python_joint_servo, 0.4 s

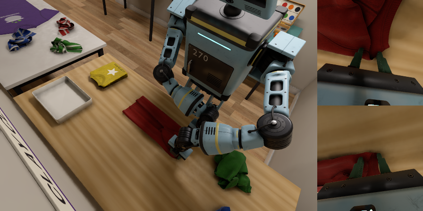R joints 70 -16 -95 73 -132 89 92, 326 164 16, 14 -6 -99, 0 100 -6, 38. L joints 99 28 -119 89 88 -55 -118, 460 152 16, -4 -7 -100, 0 100 -7, 38. Torso joints 483. Base. Camera 831 268 844, -51 -37 -78, -68 73 10
right.servo_j([1.221, -0.283, -1.650, 1.273, -2.306, 1.561, 1.601])
right.gripper.move(0.038)
left.servo_j([1.721, 0.492, -2.085, 1.562, 1.531, -0.958, -2.052])
left.gripper.move(0.038)
torso.move(0.483)
base.move(0.000, 0.000, 0.000)

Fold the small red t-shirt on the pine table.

right.servo_j([1.220, -0.282, -1.651, 1.267, -2.305, 1.558, 1.596])
right.gripper.move(0.032)
left.servo_j([1.719, 0.490, -2.086, 1.558, 1.527, -0.955, -2.051])
left.gripper.move(0.031)
